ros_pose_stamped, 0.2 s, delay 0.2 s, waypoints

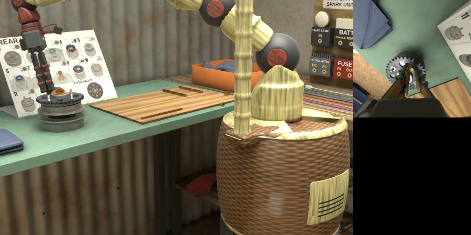R 562 516 971, -23 -10 -97, 86 -48 -15, 14. Base. Camera -975 1071 1306, 79 -55 -27, -57 -82 -1
pose: {position: {x: 0.5620, y: 0.5156, z: 0.9713}, orientation: {x: -0.852, y: -0.508, z: 0.124, w: 0.015}}
gripper: {position: 0.0139}
base: {forward: 0.0000, left: 0.0000, turn_left: 0.000}

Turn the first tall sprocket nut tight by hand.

pose: {position: {x: 0.5622, y: 0.5156, z: 0.9704}, orientation: {x: -0.990, y: -0.075, z: 0.115, w: -0.040}}
gripper: {position: 0.0116}
base: {forward: 0.0002, left: 0.0001, turn_left: -0.001}
